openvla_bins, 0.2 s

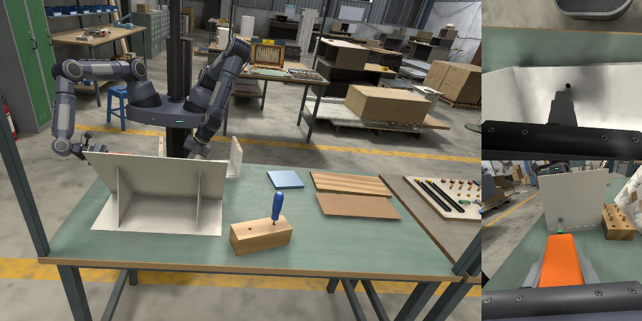R -503 1 1178, 89 24 39, 23 51 -83, 42. L -240 12 1247, -51 78 35, 86 44 26, 0. Base. Camera 682, 11 -86 -49

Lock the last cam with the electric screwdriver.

131 129 128 128 128 128 74 128 128 128 128 128 128 0 128 128 128
